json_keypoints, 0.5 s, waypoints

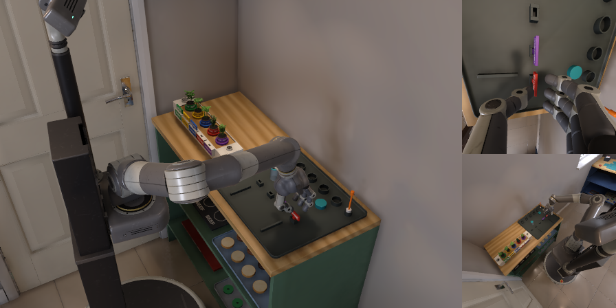R 591 -149 94, 25 4 -97, 96 15 26, 19, tips 0 -22 176, 30 20 178, 0 20 178, -30 20 178. Base. Camera -47 -1231 1309, 27 73 -62, 94 -35 0
{"arm": {"points": [561.1, -154.7, 209.7, 572.8, -152.4, 88.7, 609.8, -146.6, 98.6], "thumb": [0.0, -21.7, 176.2], "index": [30.3, 19.8, 177.7], "middle": [0.0, 20.4, 178.2], "ring": [-30.3, 20.2, 177.9]}, "base": [0.0, 0.0, 0.000]}

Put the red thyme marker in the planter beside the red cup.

{"arm": {"points": [562.1, -153.8, 174.6, 574.8, -151.7, 53.8, 611.6, -145.6, 63.9], "thumb": [0.0, -21.8, 176.2], "index": [30.3, 19.1, 177.6], "middle": [0.0, 20.0, 178.0], "ring": [-30.3, 19.4, 177.8]}}
